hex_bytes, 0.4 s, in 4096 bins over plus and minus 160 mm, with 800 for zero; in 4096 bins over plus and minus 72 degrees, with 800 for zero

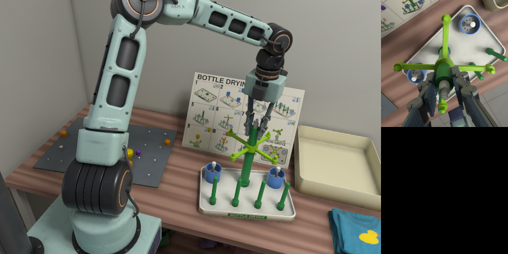R 222 506 728, 0 100 0, 85 0 -52, 24. Base. Camera 747, 3 57 82, 100 -5 0

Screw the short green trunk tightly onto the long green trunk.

7FF7FB8038028017E3BCD800800800
